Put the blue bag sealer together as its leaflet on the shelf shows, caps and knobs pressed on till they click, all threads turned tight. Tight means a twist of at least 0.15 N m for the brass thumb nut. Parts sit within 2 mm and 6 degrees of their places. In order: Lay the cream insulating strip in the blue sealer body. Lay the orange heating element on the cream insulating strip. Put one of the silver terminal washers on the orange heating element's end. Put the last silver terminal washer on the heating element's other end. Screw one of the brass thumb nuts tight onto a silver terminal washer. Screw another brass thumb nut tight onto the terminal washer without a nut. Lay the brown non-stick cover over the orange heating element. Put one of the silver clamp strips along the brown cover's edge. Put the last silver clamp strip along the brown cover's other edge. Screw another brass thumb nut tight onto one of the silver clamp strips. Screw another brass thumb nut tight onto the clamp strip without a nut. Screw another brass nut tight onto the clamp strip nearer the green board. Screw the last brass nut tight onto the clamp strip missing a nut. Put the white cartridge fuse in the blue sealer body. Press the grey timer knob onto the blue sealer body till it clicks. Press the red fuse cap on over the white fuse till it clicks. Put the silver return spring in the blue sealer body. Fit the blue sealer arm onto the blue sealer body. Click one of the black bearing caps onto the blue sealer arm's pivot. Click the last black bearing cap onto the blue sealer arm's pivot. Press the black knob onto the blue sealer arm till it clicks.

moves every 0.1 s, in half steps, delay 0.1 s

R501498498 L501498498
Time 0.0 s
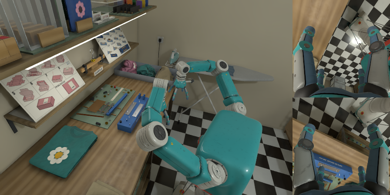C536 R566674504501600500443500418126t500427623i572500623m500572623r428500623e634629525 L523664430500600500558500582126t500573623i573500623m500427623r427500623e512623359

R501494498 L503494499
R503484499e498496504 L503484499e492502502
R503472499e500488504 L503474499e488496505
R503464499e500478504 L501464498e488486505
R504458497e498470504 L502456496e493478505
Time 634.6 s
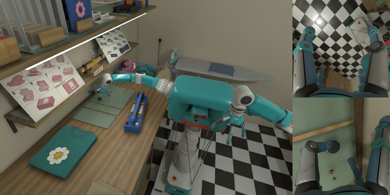C536 R403721561453587516479471593048t500470623i590500614m500531623r404500609e494686581 L606653397500600500405500531126t500573623i573500623m500427623r427500623e671632397

Rt500489504i502500499m500511503r506500505
Rt500474504i492500505m500525503r514500510
Rt500467500i482500510m500536500r520500512
Rt500471497i482500510m500532497r518500510
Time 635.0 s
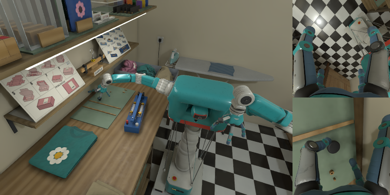C536 R403721561453587516479471593069t500458627i591500613m500541626r409500613e494686581 L606653397500600500405500531126t500573623i573500623m500427623r427500623e671632397

Rt500481496
hold
hold
hold
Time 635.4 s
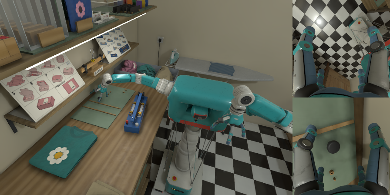C536 R403721561453587516479471593126t500430624i574500622m500571624r426500622e494686581 L606653397500600500405500531126t500573623i573500623m500427623r427500623e671632397

hold
R502494501499500502500t500509500i492500500m500493500r508500500
R502490501501500503500t500513500i488500500m500488500r513500500
R499486502502500505500t500512500i489500500r512500500
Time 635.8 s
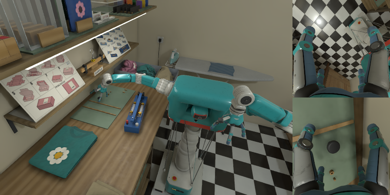C536 R403721561452586516479471593126t500429623i571500624m500571624r429500623e495686581 L606653397500600500405500531126t500573623i573500623m500427623r427500623e671632397

R499482502502500505500t500508499i490500499m500490499r511500499e504502502
R502480501502500505500t500506500i489500500m500490500r511500500e504510500
R503480499502498505500t500505500i489500500m500489500r512500500e504516497
R505478496t500505500i488500500m500489500r512500500e498514495
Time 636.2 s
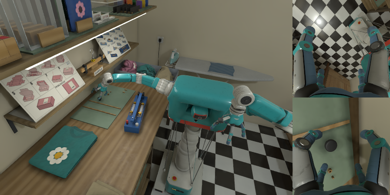C536 R403718561450585517480469593102t500442623i558500623m500558623r443500623e495687582 L606653397500600500405500531126t500573623i573500623m500427623r427500623e671632397

R512474486497500496500t500506500i489500500m500489500r512500500e494504494
R535474467495502481500t500507500i489500500m500489500r512500500e488492493
R553474449490500469500t500508500i488500500m500488500r512500500e480480491
R556478444486500463500t500508500i488500500m500488500r511500500
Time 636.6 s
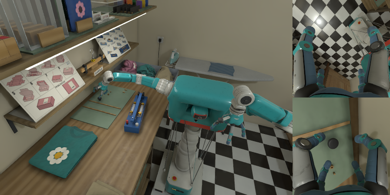C536 R407713557453587516478471593080t500450623i543500623m500544623r458500623e494687581 L606653397500600500405500531126t500573623i573500623m500427623r427500623e671632397

R553480449486500460500t500508500i495500500m500495500r505500500e473470487
R549480452486500460500t500512500i494500500m500494500r505500500e472472485
R548480454486502463500t500512500e475478484
R546484454488502468500t500510498i482500495m500481495r518500495e480480487
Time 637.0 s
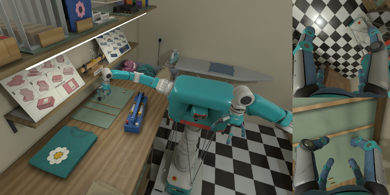C536 R420708546480598506472488595060t500461623i534500624m500534624r467500623e489682578 L606653397500600500405500531126t500573623i573500623m500427623r427500623e671632397

R543486460491500475500t500502500i499500500m500498500r501500500e490470497
R535486469496500486500t500501500e498472504
R526490478498500495500e501486503
R513494489e503492504
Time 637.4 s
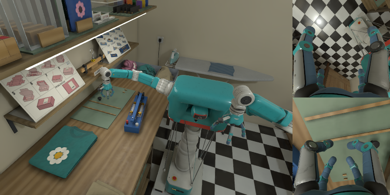C536 R430705537499600501471499596045t500468623i527500623m500527623r473500622e486676577 L606653397500600500405500531126t500573623i573500623m500427623r427500623e671632397

R504498497e500500500
Re502504501
hold
hold
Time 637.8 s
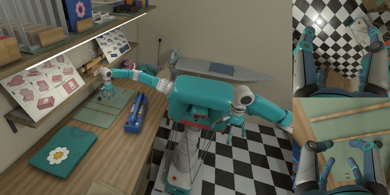C536 R431705535499600500471500596047t500469623i531500623m500530623r470500623e486675577 L606653397500600500405500531126t500573623i573500623m500427623r427500623e671632397

hold
hold
B496500500
B483500500
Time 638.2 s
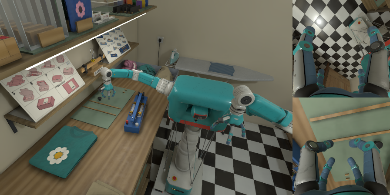C536 R431705535499600500471499596048t500469623i531500623m500530623r470500623e486675577 L606653397500600500405500531126t500573623i573500623m500427623r427500623e671632397

B470500500
B465500500
B468500500
B480500500
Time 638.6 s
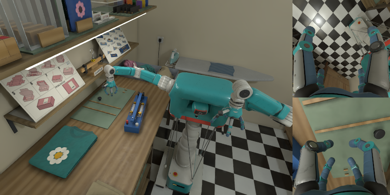C536 R436705548499600500471500596048t500469623i531500623m500530623r470500623e490675588 L610653411500600500405500531126t500573623i573500623m500427623r427500623e675632407

hold
hold
hold
hold
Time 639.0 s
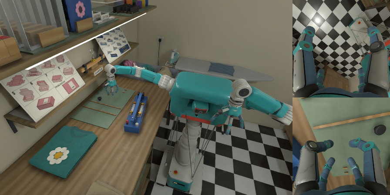C536 R436705550499600500471499596048t500469623i531500623m500530623r470500623e491675592 L611653412500600500405500531126t500573623i573500623m500427623r427500623e676632412

hold
hold
hold
hold
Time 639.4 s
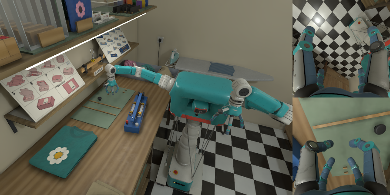C536 R436705551499600500471499596048t500469623i531500623m500530623r470500623e491675593 L611653413500600500405500531126t500573623i573500623m500427623r427500623e676632412

R499502502
R494522503
R483542506501500503500
R460544514505500512500
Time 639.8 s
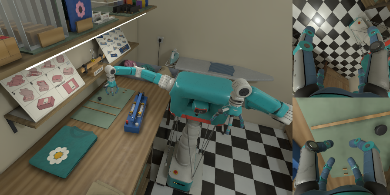C536 R435709551499600500471499596048t500469623i531500623m500530623r470500623e491676593 L611653413500600500405500531126t500573623i573500623m500427623r427500623e676632412

R441534520508500523500
R434518521509500533500
R434504521511500538500
R436498521514498540500e501514498
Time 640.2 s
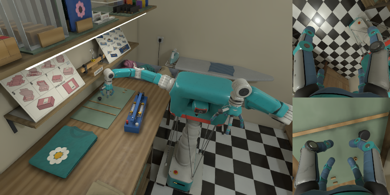C536 R422715555480598506473488595048t500469623i531500623m500530623r470500623e491678592 L611653413500600500405500531126t500573623i573500623m500427623r427500623e676632412

R437498522515498538500e501532494
R443500521513500535500e499530493
R449500518509500530500
R464498512506500522500
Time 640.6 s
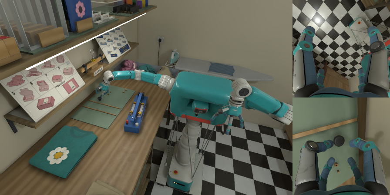C536 R408715559455588515478472593048t500469623i531500623m500530623r470500623e491682591 L611653413500600500405500531126t500573623i573500623m500427623r427500623e676632412

R477498508506500515500
R488498505
hold
hold
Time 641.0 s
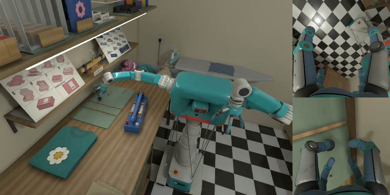C536 R403715561447583518480467592048t500469623i531500623m500530623r470500623e491683591 L611653413500600500405500531126t500573623i573500623m500427623r427500623e676632412

hold
R502500501
R502504501
R501508503
R501510503498500499500
R501510503497500496500
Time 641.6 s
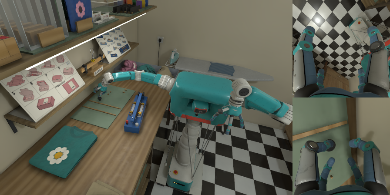C536 R403716561447583518480467592048t500469623i531500623m500530623r470500623e492684591 L611653413500600500405500531126t500573623i573500623m500427623r427500623e676632412

R502512501497500494500
R502522501497500489500
R501532503495500484500
R499534502492500477500
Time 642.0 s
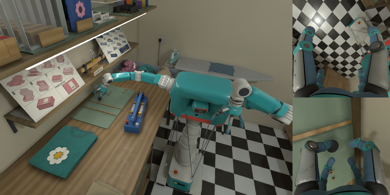C536 R404720561452586516479470593048t500469623i531500623m500530623r470500623e491684590 L611653413500600500405500531126t500573623i573500623m500427623r427500623e676632412

R497530501490502472500
R498522499490502472500
R499512502490500476500
R501506503494500483500
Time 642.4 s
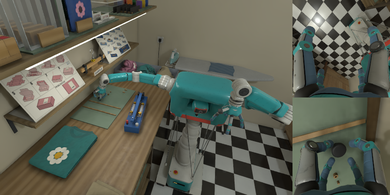C536 R403727561469595511475481595048t500469623i531500623m500530623r470500623e486684585 L611653413500600500405500531126t500573623i573500623m500427623r427500623e676632412

R500502500497500489500
R500500500498500495500
hold
R502498501
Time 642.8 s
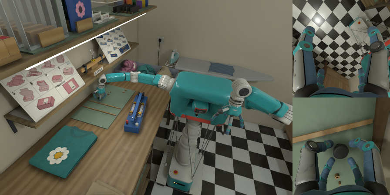C536 R404729561478597507473487595048t500469623i531500623m500530623r470500623e483683582 L611653413500600500405500531126t500573623i573500623m500427623r427500623e676632412

hold
R499500502499500497500
R499502502498500492500
R497504501496500486500
